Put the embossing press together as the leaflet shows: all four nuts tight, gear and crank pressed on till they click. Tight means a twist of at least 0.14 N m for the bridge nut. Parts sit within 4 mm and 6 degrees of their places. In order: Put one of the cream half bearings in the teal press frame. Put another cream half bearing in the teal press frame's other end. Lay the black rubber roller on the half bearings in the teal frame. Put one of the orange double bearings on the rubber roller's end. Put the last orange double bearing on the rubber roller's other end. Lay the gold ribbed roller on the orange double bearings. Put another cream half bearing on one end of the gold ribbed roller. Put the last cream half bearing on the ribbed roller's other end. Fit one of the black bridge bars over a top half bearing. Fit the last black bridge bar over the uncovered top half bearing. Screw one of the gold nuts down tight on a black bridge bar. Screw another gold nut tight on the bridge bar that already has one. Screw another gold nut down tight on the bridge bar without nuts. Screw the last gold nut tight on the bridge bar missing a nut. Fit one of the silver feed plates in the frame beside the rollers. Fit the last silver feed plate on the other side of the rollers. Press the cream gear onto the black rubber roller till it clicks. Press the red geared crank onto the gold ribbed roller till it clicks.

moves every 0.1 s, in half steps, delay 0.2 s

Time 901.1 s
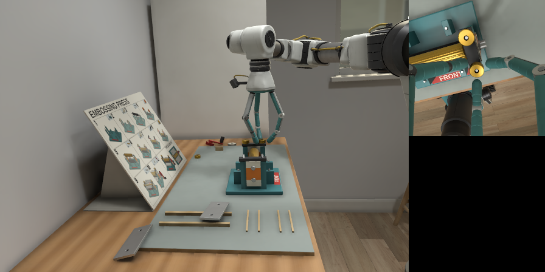C513 R540566502500600500576500565028t500480699i517510700m482510699e595505569

R503496497500444500500t500502499i496498498m503498499
R503498497500506500500t500508497i489494496m510494496
R501498496500554500500t500514495i482489492m518490493
R501498496499586502500t500514496i481489493m518489493e508494501
R501496498499598502500t500510497i485491494m513491495
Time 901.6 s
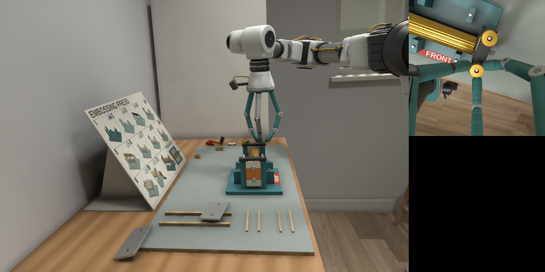C513 R540566502500600500538500593017t500485698i512508699m487508699e595505569

R501496498499598502500i483493494m511489495
R500496500500596500500t500512496i479494492m511488494
R503498499500592500500t500510497i482497494m510487495
R503496497500590500500i482500495m509485495
R503496497500590500500t500511497i480502494m510482494
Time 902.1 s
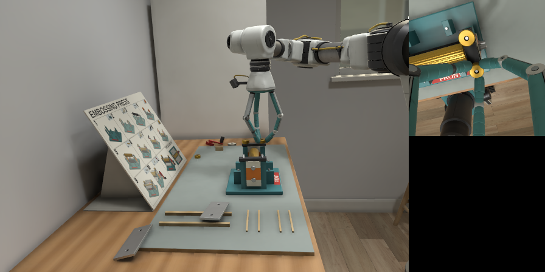C513 R539566502500600500586500552015t500486698i513502698m490511698e596505569

R503496497500590500500t500513496i477503493m510479493
R504496495500590500500t500515495i475504492m512476492
R504496493500588500500i477506493m511473491
R503496490500588500500t500511496i480510495m508473492
R503496490500588500500t501509497i485511497m505476494e506492502
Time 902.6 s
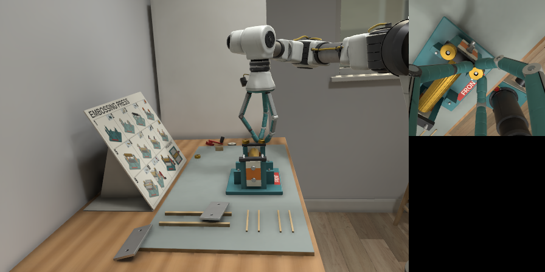C513 R539566503500600500600500493013t500488698i510497697m492514698e596505570

R501496490500590500500t501507498i488512498m502478496e504494501
R499496491500590500500t501511496i486507496m502478495
R495496490497590501500t501511496i486504496m501478495
R494496492499590502500t501510497i491498497m498480497
R494494494499590502500t501515495i489489495m497479497
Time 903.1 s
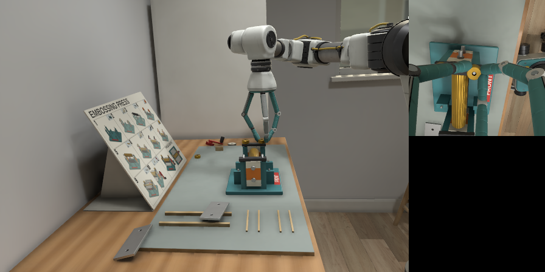C513 R541566502501600501578500437012t500485698i506508698m497512697e595505569

R494494494499590502500t501518493i487488493m498477496
R493496496499590502500t501514496i488492495m495479497
R494496498499584502500t501513496i488495495m492481498
R490494497499562502500t501511497i490497496m492483499
R490494499499536502500t501508497i492499497m490486500
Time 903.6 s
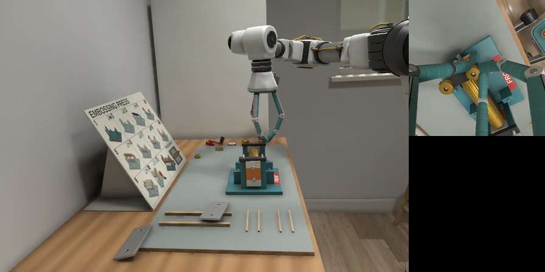C513 R541566502501600500528500404009t500486698i507503697m501510696e595505569

R490494499t501506498i494501498m489488501
Rt501505499i495503499m488490502
Rt501505499m487490502
Rt501508498i493502498m488489502
Rt501506498i495501498m494498501
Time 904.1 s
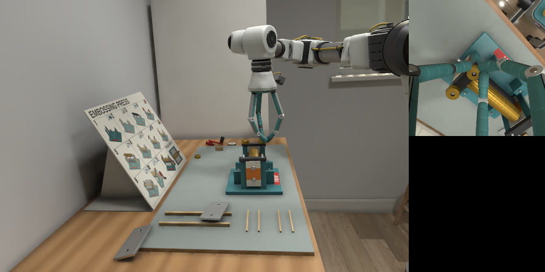C513 R541566501501600500507500400011t500485699i509503698m502510695e595505569

Rt500502499i498500499m497497500
Rt500499500i501500500m499500500
Rt500498500
Rt500498500i500501500m497500501
Rt500498500i500501499m495500501
Rt500494500i504504500m488501502
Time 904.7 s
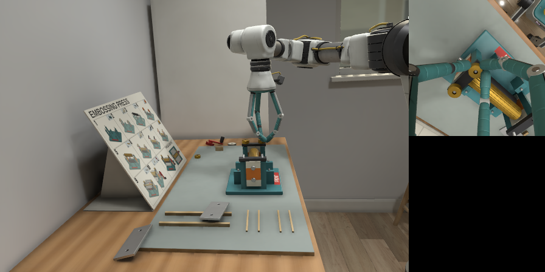C513 R540566502500600500506500400016t500483699i513504698m504513694e595505569

Rt500491500i509507500m478505504
Rt500494501i509508501m475506505
Rt500498501i505504501m479499504
Rm493496502
Rm501495500
hold
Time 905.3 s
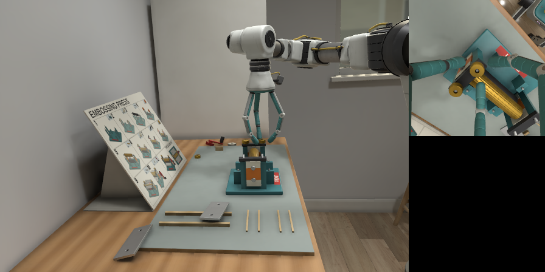C513 R539566502500600500506500400040t500475699i522513699m478518699e595505569

hold
R503498497500456500500
R503498497500412500500
R503498499500376500500e506496500
R501498498500362500500t500503500i498499500m502498500
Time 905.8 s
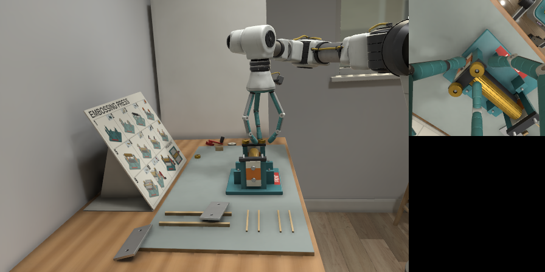C513 R540566502500600500511500401037t500475700i521512699m478513699e595505569

R501498498502356501500t500505500i493496500m507496500
R501498496502362501500t500505500i491495500m509495500
R503498497502398501500t500505500i496498500m504498500
R503498497500446500500t500505500i497498500m503498500
R503498499500502500500t500503499i497498499m503498499
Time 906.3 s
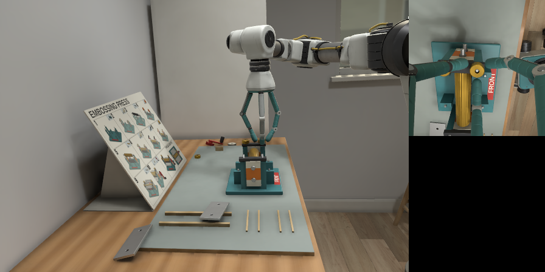C513 R539566502500600500585500447025t500480700i516509699m484509699e595505569

R503498499500546500500t500508497i489493496m512493496
R501498498500572500500t500514494i481489492m519489492
R501496498500582500500t500517494i478488491m523486490
R501496498500586500500m521485490
R503496499500586500500i476491491m518483491
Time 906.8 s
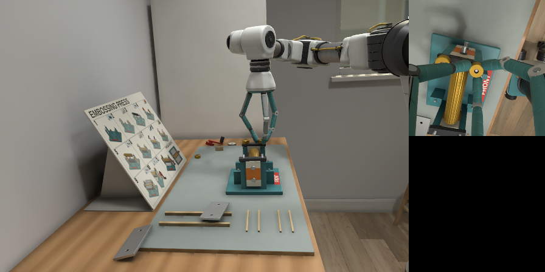C513 R540566502500600500586500450016t500485698i513506699m488509699e595505569

R504496499500588500500i474493490e511494504
R503496499499588502500t500512496i478497493m514482493
R501496496500588500500t500509497i482502495m510482494
R501496496500582500500t500510497i480503494m509479493
R501496496500560500500t500512496i478504493m510476492
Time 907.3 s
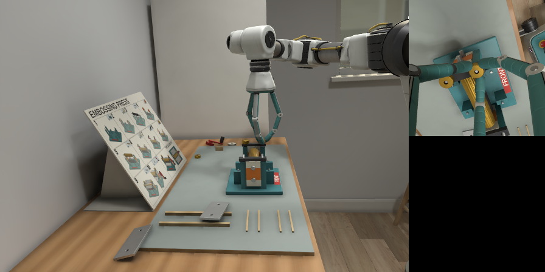C513 R540566502500600500544500410015t500486698i513501698m491512699e596505569

Rt500514496i475505493m512474491
Rt500515495i476507493m512472490
R497496497500506500500t500513496i478509494m511473491
Rt501511496i481510495m510475492
Rt501509497i484510496m508477493
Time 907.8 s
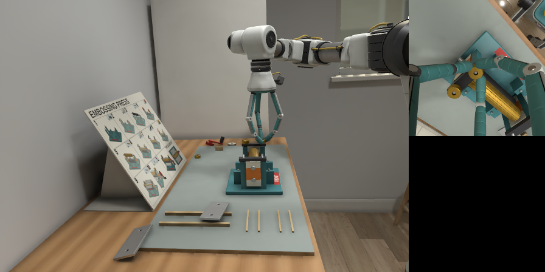C513 R540566502500600500507500400014t500487698i510498698m491512699e596505569

Rt500506498i492501498m509489496
Rt500502500i496502500m502494499
Rt500499500i500501500m499500500
Rt500499500i500502500m498500500
Rt500499499i500502499m497500500
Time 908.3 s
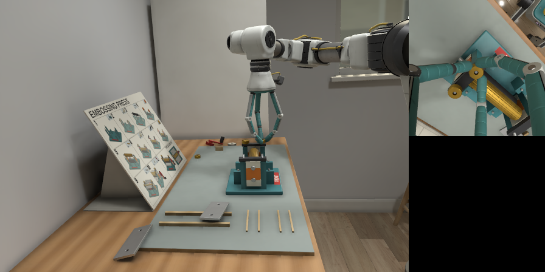C513 R540566502501600500506500400016t500485699i512497698m492514699e595505569

Rt500498500i500503500m497500500
Rt500494500i504507500m493501500
Rt500490501i509512501m491501500
Rt500493501i509514501m492500501
Rt500497501i505509501m495498501
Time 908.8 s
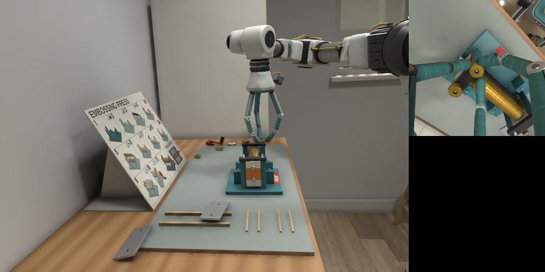C513 R540566502500600500506500400025t500480698i517502698m486514699e595505569

Ri500503500m498498500
Ri498500500
hold
Rm499500500
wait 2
R501492498
R497482501500496500500
R487470513500486500500
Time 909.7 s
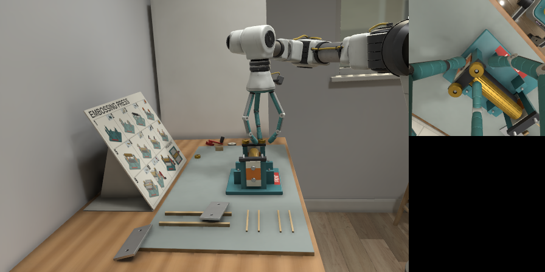C513 R540566502500600500506500400037t500475700i522512699m479513699e595505569

R474460529502472501500t500502500i499499500m501499500
R454464552502452501500t500504499i495497499m505497499
R434476573500434500500t500501500i499500500m501499500
R418500589500418500500
R410524601500410500500
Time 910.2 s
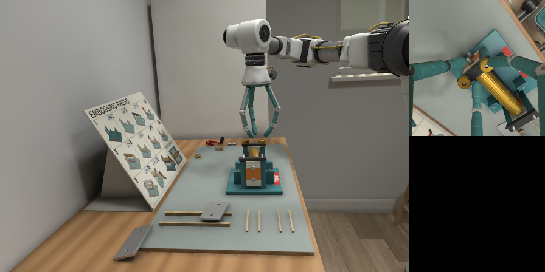C513 R536561506500600500519500402034t500477699i520511699m480512699e595504569

R405542604501406503500
R405552606501404503500e487506496
R405558606501404503500
R405560606503402503500
R405562606503402503500
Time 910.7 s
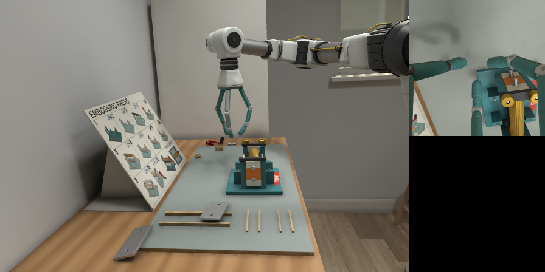C513 R518565525501600499571498429034t500477699i520512699m480511699e594505569

R406560606503404503500
R411554597501410503500
R422548586501420503500
R440538567501438503500
R460526546503456503500
